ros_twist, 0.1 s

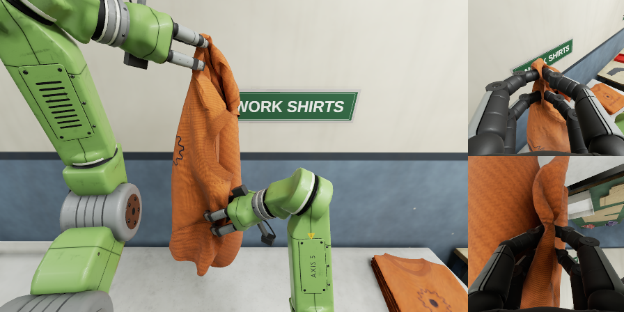R 546 48 482, 43 69 -59, -85 53 0, 0, tips 19 -4 147, 18 11 147, -18 8 148, -18 -7 148. L 580 66 851, 75 -60 -26, -65 -74 -17, 0, tips 20 0 146, 18 -16 145, -18 -13 145, -18 2 147. Base. Head 0 26. Camera 127 1 857, 90 0 -44, 0 -100 0

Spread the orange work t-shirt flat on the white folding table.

right_twist: {linear: {x: 0.025, y: -0.093, z: 0.091}, angular: {x: -0.26, y: -0.52, z: 0.00}}
right_gripper: {position: 0.000}
right_thumb: {thumb_x: 0.000, thumb_y: 0.000, thumb_z: 0.000}
right_index: {index_x: 0.000, index_y: 0.000, index_z: 0.000}
right_middle: {middle_x: 0.000, middle_y: 0.000, middle_z: 0.000}
right_ring: {ring_x: 0.000, ring_y: 0.000, ring_z: 0.000}
left_twist: {linear: {x: 0.003, y: 0.051, z: -0.030}, angular: {x: -0.43, y: 0.27, z: 0.35}}
left_gripper: {position: 0.000}
left_thumb: {thumb_x: 0.000, thumb_y: 0.000, thumb_z: 0.000}
left_index: {index_x: 0.000, index_y: 0.000, index_z: 0.000}
left_middle: {middle_x: 0.000, middle_y: 0.000, middle_z: 0.000}
left_ring: {ring_x: 0.000, ring_y: 0.000, ring_z: 0.000}
cmd_vel: {linear: {x: 0.000, y: 0.000}, angular: {z: 0.00}}
head: {pan: 0.00, tilt: 0.00}
